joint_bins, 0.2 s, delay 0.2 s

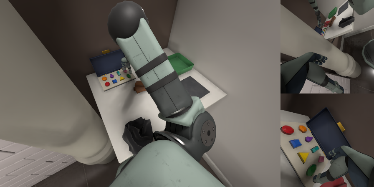R joints 132 -2 -40 104 -35 8 -3, 546 -380 70, 4 -5 -100, 99 -11 5, 47, tips 13 -1 105, 13 82 106, 5 37 62, -8 34 55. L joints 102 107 121 137 83 -41 -100, 270 329 164, 1 0 -100, -58 82 -1, 81, tips 13 10 103, 18 -89 104, 3 -90 105, -11 -90 102. Torso joints 669. Base. Head -46 54. Camera 104 -51 552, 41 -42 -81, -72 -70 0

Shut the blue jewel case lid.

131 127 125 130 119 134 105 148 128 128 128 128 128 128 128 128 128 128 128 129 128 128 128 128 128 128 128 255 128 128 128 128 128 128 128 128 128 128 128 128 128 128 128 128 128 128
